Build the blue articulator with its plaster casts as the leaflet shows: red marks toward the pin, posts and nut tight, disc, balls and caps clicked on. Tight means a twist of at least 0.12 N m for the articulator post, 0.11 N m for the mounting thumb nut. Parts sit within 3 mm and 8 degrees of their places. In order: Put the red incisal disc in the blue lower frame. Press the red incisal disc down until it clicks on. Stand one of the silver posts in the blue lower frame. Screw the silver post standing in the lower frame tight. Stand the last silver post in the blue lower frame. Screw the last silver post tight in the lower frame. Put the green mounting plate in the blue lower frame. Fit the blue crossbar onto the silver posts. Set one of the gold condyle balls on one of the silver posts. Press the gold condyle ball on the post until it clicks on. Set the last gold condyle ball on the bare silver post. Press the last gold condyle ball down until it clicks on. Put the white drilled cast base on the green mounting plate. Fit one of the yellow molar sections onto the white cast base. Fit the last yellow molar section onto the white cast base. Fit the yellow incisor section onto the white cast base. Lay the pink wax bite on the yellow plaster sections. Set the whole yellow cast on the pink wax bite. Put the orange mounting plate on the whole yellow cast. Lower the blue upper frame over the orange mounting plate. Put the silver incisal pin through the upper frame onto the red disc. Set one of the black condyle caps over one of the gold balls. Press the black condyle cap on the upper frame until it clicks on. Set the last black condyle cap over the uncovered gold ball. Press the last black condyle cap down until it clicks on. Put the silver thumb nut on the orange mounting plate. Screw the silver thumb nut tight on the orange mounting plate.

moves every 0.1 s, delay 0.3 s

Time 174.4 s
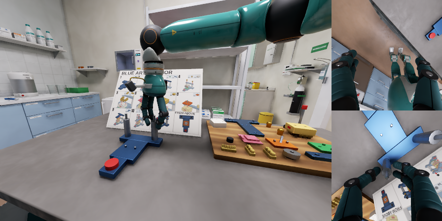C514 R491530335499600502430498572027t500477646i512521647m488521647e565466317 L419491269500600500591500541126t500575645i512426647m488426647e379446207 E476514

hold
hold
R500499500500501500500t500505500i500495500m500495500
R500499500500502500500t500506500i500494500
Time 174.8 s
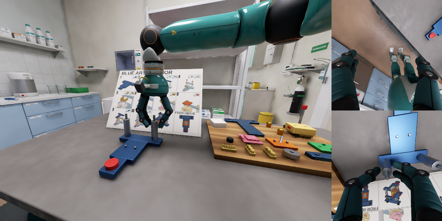C514 R491530335499600501406499534027t500477646i512521647m488521647e565466317 L419491269500600500591500541126t500575645i512426647m488426647e379446207 E476514

R500500500500504500500t500506500i500494500m500495500
R500500500500509500500t500501500i500494500m500494500
R499500500499526500500t500502500i500498500m500497500
R499500500499545500500t500506498i500497499m500497499e499496500
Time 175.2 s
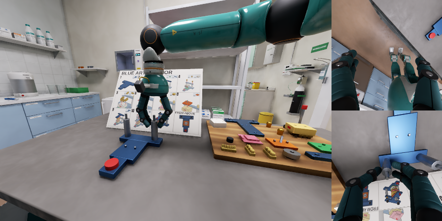C514 R491530335499600502406498535020t500481646i512518647m488518647e565466317 L419491269500600500591500541126t500575645i512426647m488426647e379446207 E476514

R500500500499553501500t500513495i500494497m500494497
R500500500499554501500t500517492i500490495m500490495
R499500501499554500500m500491496
R499499501499555500500t500516493i500489496
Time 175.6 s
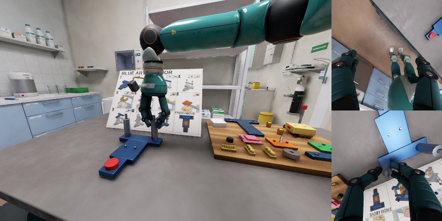C514 R491530335499600501427499568015t500482646i512514647m488514647e564466317 L419491269500600500591500541126t500575645i512426647m488426647e379446207 E476514

R499499501500555501500
R500499501500555501500
R500499501499555500500
R500499502499554500500e499495499
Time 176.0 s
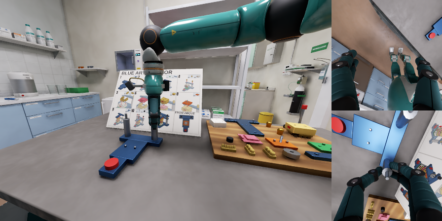C514 R491530335499600501501499600012t500484645i512513646m488512645e564465317 L419491269500600500591500541126t500575645i512426647m488426647e379446207 E476514

R500499502499554500500
R500499501499555501500
R500499501500555501500
R501499501500555500500
